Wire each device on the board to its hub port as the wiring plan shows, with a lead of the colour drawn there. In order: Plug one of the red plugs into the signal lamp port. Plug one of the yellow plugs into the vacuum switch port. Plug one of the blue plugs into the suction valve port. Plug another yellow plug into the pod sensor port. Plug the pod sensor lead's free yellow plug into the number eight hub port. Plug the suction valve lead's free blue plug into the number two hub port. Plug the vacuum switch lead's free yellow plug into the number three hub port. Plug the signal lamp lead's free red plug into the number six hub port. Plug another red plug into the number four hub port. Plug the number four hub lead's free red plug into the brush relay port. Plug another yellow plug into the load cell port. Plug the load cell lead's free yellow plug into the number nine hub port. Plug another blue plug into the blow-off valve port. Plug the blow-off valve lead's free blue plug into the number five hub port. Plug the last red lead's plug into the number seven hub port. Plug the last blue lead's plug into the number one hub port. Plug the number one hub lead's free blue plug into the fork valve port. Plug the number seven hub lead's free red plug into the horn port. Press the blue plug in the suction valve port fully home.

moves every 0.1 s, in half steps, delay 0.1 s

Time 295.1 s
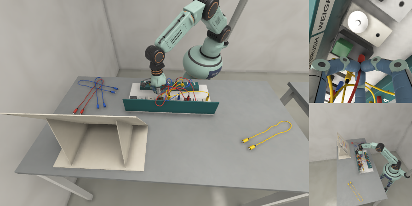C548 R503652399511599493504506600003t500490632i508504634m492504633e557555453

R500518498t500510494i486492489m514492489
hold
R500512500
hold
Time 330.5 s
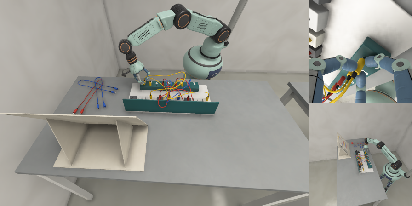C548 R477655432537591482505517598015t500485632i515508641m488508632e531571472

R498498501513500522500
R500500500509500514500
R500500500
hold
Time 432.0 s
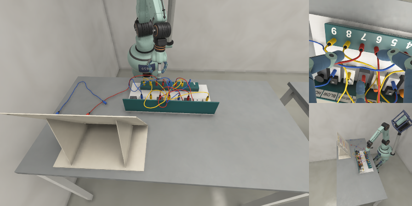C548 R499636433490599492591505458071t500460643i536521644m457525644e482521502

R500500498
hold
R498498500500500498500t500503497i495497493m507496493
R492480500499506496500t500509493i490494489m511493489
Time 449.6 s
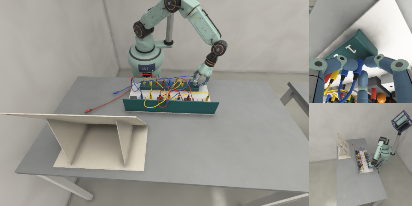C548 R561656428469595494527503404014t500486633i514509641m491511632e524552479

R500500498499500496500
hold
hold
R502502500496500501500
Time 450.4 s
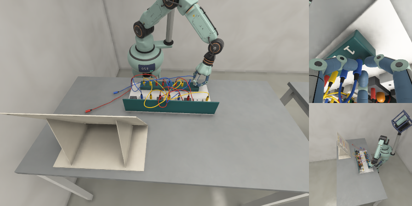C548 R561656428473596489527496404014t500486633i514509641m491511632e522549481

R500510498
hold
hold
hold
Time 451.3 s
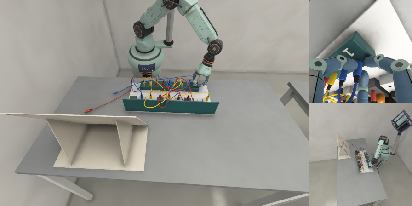C548 R561657428474596489527496404014t500485634i514509641m492511631e522549481

R494472501512502482500t500492500i508504497m493503500
R494472499514502485500t500495500i506503495m493501501
R496482499509500490500t500500499i501501494m496498501
R500494500503500497500t500502499i498499495
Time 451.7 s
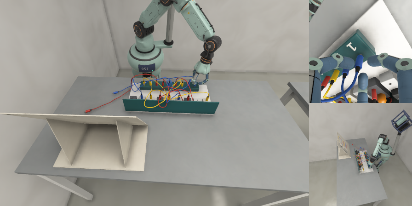C548 R561652428485599498526501403027t500479634i520512639m486513632e516545481

Ri497498496
R500502500
hold
Ri499499500m500499501
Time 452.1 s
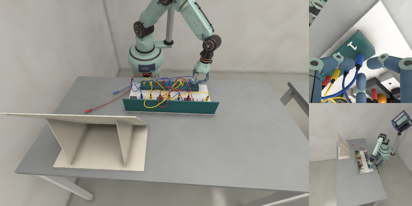C548 R561651428487599499526502403023t500481633i518510633m484511632e516545481

hold
R500502500i499500500
hold
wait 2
R494498501502500499500t500505500i495497500m505497500
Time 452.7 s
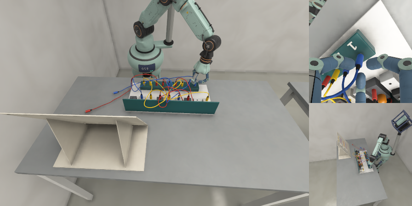C548 R561651428487599499526502403022t500481633i517510633m484510633e516545481

R489498502505500497500
R492500500505500497500t500505500i495497500m505497500
R498500500t500504500i495497500m505497500
Rt500504500i495497500m505497500
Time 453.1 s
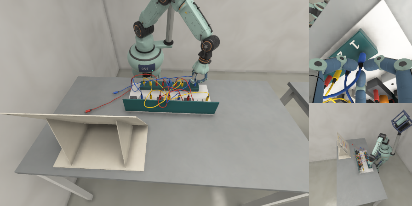C548 R559651428488599501526504403011t500486633i512507633m489507633e515544480

Rt500505500i495497499m505497499
R500504500t500505500i495497499m505497499
R502508500t500500499i497498500m501499499
R504514499t500504497i494496496m506496495
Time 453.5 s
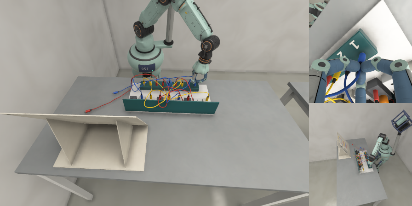C548 R559651428489599501526504403002t500490633i508505633m493505634e515544480

R504520499t500505497i493496495m507495495
R502522500i492496494m508496495
R500520500t500506497i492495494m509495495
R500518500t500507497i491495493m509495494
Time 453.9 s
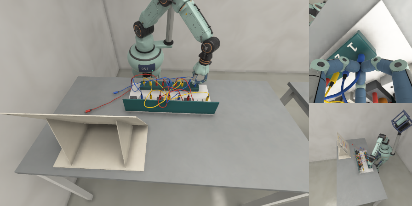C548 R560653428489599501526504403002t500490632i508505633m493504632e515546479

Ri490494493m510494494
R498518500t500508496i490494492m511494493
hold
Rt500509495i488493491m512493492
hold
R500520500t500510495i487492490m513492491
R500524500t500510494i486492489m514492490
R498526500
R498528500
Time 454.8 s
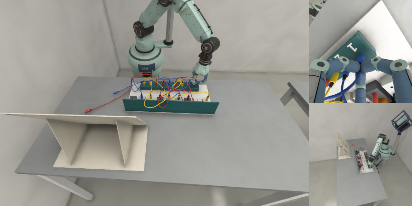C548 R560653428489599501526504403003t500490632i508505633m492504632e516546479

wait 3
R498512500t500508497i489494493m511494493
R499498498t500495506i503502504m497502504
R500490498t500477511i521512510m479512510
R500478498t500473510i528516510m472516510
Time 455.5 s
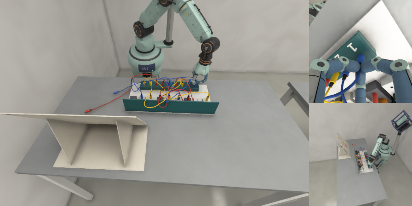C548 R560653428489599502526504403003t500489633i508504633m493504633e515546479

R502460499t500477505i524514507m476514507
R504442499t500489501
R506430499
R506428499
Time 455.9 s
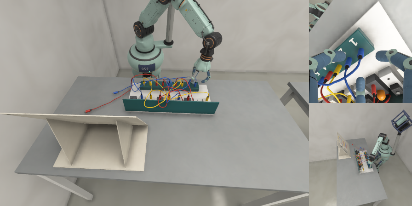C548 R561643428489599501526504403064t500461643i535520643m465520643e513542482

R504454501t500498500
R502484500
hold
hold
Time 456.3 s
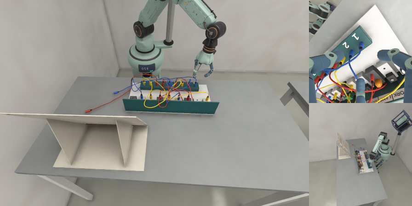C548 R561635428489599501526504403067t500459643i536521643m464521643e512540484

R487490513500492502500t500503497i495497493m505497493
R471480526499482506500t500509493i489494489m510494489
R452476530498470510500t500513490i490494491m510494491
R434480526497458514500i491495495m509495495
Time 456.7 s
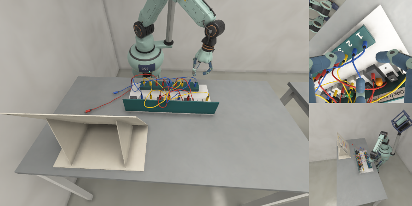C548 R559633430487599500532504405055t500463640i530517637m470517637e510537486

R421484521498448516500i492495498m508495498
R414486519502444519500t500502499i495497499m505497499
R412490517503444521500t500503500i496498500m504498500
R412492515505444522500t500505500
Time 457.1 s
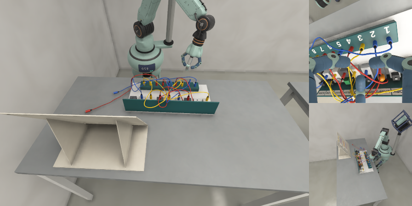C548 R542629435478597492562508422034t500473633i520512632m480512632e502529494

R415494511509444523500t500500499i497498499m503498499
R416494509511444523500t500502497i492495495m508495495
R416496507511446523500t500502499i498498499m503498499
R418498508513446524500t500506498i495497497m505497497
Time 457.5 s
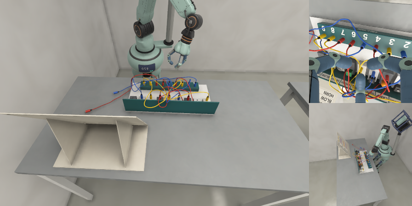C548 R523628437468594486587523456025t500475632i516509631m484509631e494524501

R420498508515446524500t500502502i504503503m496503503
R422498507517446524500
R425500505519448523500
R425502505519448523500
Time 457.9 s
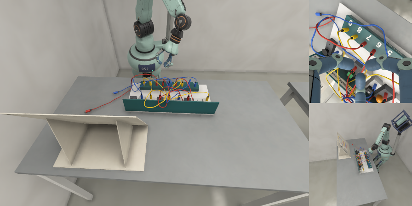C548 R505627439459589480591541497023t500479632i516510632m484510632e487521506

R427502506519448523500m499500500
R429502506523448524500
R432502503525448524500
R432504503525448524500
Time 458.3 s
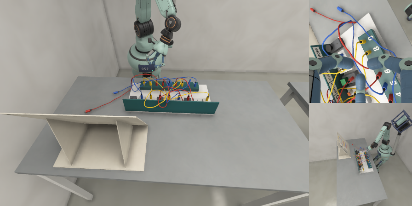C548 R489627440453585477577552538026t500479633i518511633m482510633e482519510

R434506503526450522500
R436508504528450523500
R438510502528450523500
R442510501528450521500
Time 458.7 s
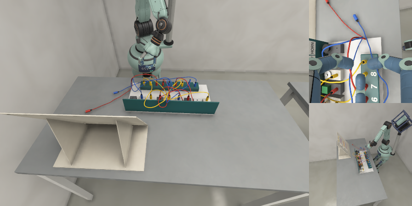C548 R474629440449582475546551573026t500479633i518511633m482510632e479518513

R443512499530448521500
R445516500530450521500
R447518498532450520500
R449520498532450520500
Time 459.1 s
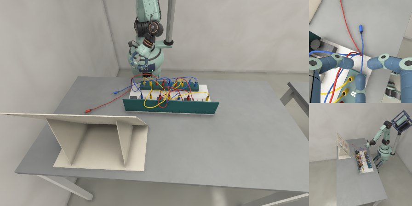C548 R462631440446580473507536593026t500479633i518511633m482510633e478518513

R449522497532450520500
R452524495533452518500
R455528492535452518500
R455532490535450518500
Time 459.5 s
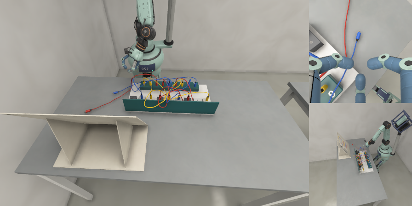C548 R451636439446579473468510594026t500479633i518511633m482510633e477519510

R456538486535450516500
R460544485534452514500
R466550478530456511500
R471552473524464510500
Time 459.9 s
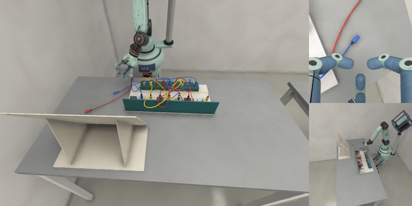C548 R442645437446580474436481575026t500479633i518511633m482510633e476522500

R479550468513478505500
R489544469
R496524481500500500500
R499508494
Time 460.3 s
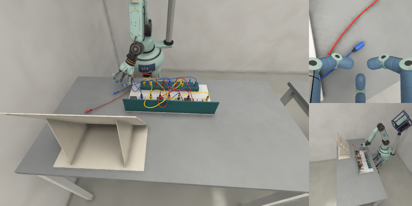C548 R437655430447581474425471560026t500479633i518511633m482510633e474528487

hold
hold
hold
hold
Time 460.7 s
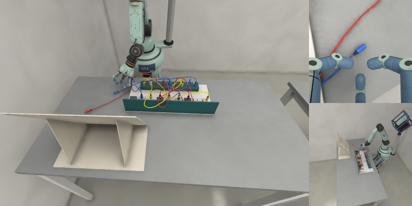C548 R437656429447581474426471560026t500479633i518511633m482510633e474529486

R502498499
hold
hold
hold
R469524483500504502500
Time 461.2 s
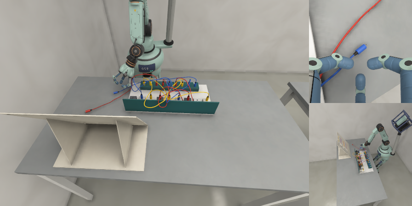C548 R437656429447581474426471560026t500479633i518511633m482510633e474529486

R444546467500510502500
R449552472
R473542485
R491530496
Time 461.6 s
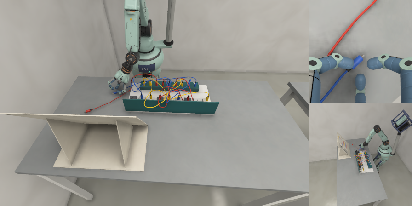C548 R428665424445581477429470563026t500479633i518511633m482510633e470535477

R496522499
R498518500
R498514500
hold
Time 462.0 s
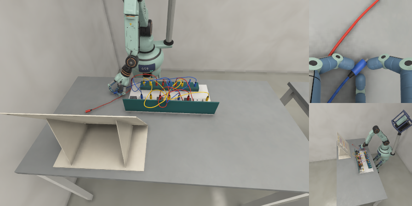C548 R428669423446580476428471563025t500480632i518511633m482511632e469539473

Rt500498501
hold
Rt500497501m498500501
Rt500504501i496497500m503497501
hold
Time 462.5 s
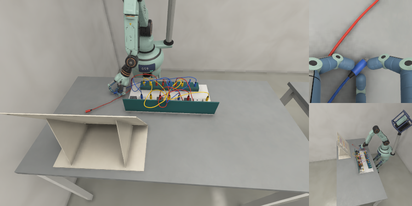C548 R428669424446581476428471564024t500480632i517510633m483511632e468539473

Ri496497500m503497500
Rt500504501i495497500m504496500
hold
Rt500499501i498499500m499499500
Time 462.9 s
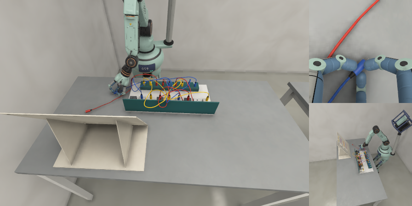C548 R428669424446580476428471564014t500486633i513507633m488508633e469539473

Rt500501499i496498498m502497498
Rt500502498i495497497m503497497
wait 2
R498502501
R498492501
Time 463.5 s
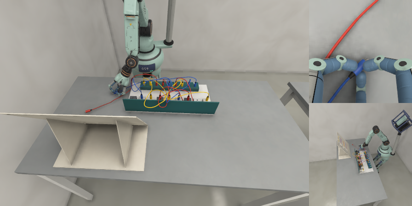C548 R428669424446580476429471564012t500485632i511506631m488508632e469539473

R500480500t500503498m504496497
R500466500t500504497i498499499m506495496
R500456500t500505498i498499500
R500454500t500505497m506494496
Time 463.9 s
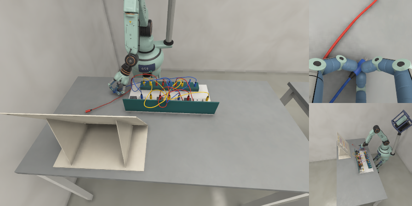C548 R427665424445580476429470563011t500485632i509505630m488508632e469537476

R500472500
R500490500
hold
hold
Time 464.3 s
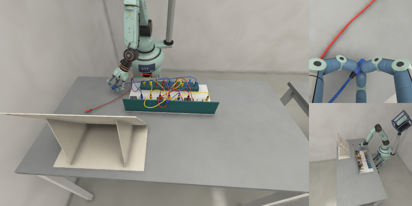C548 R427659424445580476429470563010t500486632i509505631m488508633e470533480

Ri506503504m505493495
Ri503502503
Ri501501502
Ri497499501
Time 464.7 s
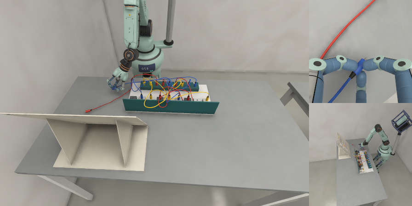C548 R427659424445580476429470563012t500486632i512507634m488508633e470533480

hold
hold
Ri497499501
hold
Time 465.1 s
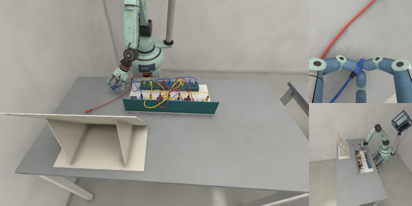C548 R427659424445580476429470563012t500485632i511506635m488508633e470533480

hold
hold
hold
hold
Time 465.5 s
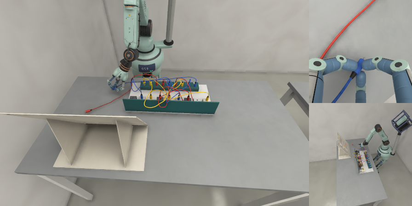C548 R427659424445580476429470563011t500485632i510506636m488508633e470533480

hold
R499476498492508498500i504502504
R499450496484520498500i506502504
R505430495476530497500i507503504
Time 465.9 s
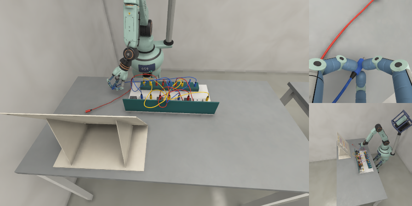C548 R427655423445580476431473568012t500486632i511507638m488508633e470532482

R516422493469538493500i507503504
R530422495463544491500i503502503
R542424495460548489500i499500501
R552434496458548486500
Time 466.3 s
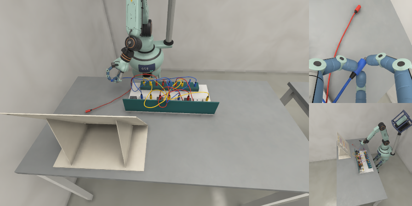C548 R432639422441576473454496589017t500486632i518510643m488508632e473525493

R558442497458548486500
R564448496458550484500
R567454495460548485500
R571462496461546483500
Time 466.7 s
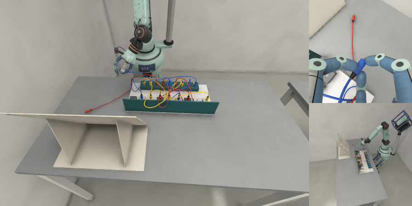C548 R445626422440574471490529595016t500486632i517509642m488508632e477521502

R575466497461546481500
R579470496462548479500
R583474495462548479500
R585478495464548479500
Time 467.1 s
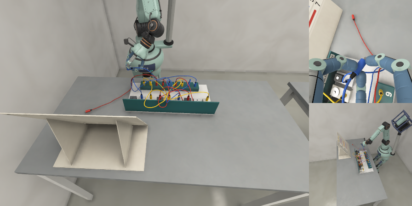C548 R461619421440574470527554580016t500486632i517509642m488508632e480520506

R586482493466546478500
R590484492467546476500
R590488492467546476500
R591492490469546476500
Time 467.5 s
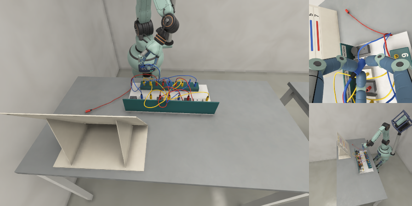C548 R481615420442576471560564548016t500486632i516509642m488508632e484521504

R595494489470548477500
R597498490471548475500
R599504488473548473500
R600508486475548474500
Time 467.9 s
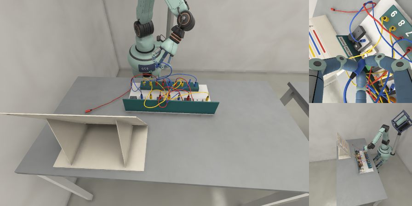C548 R501614418446580474581558508016t500486632i516509642m488508632e490524498

R603512483475548476500
R603516481477546476500
R605522479481548475500
R606530477483548476500
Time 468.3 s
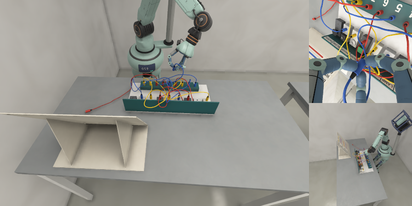C548 R524617414452585478586540468016t500486632i516509642m488508632e501531491

R605540473485544478500
R606552469488536483500
R600564468491528488500
R581576469494514492500
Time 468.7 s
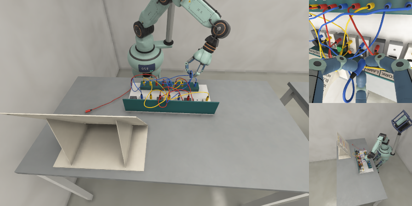C548 R547626409458589484576525440016t500486632i516509642m488508632e515544481

R564586474497504495500
R539580480
R518570486
R503554488
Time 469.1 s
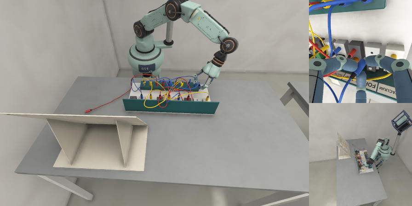C548 R560644404459590484574522436016t500486632i516509642m488508632e527563472

R495540487
R493522478
R490512473
R490506473
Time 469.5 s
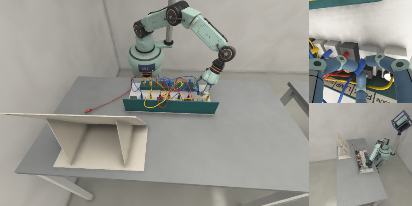C548 R559650400459590484574522436016t500486632i516509642m488508632e527566470

R491500475
R495500487
hold
R500500500
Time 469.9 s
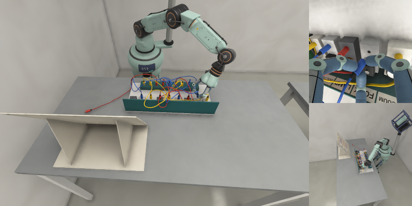C548 R557651396460590484574522436016t500486632i516509642m488508632e527570468

hold
hold
R496506499500502492500
R494510499498504483500
R492512498497504479500
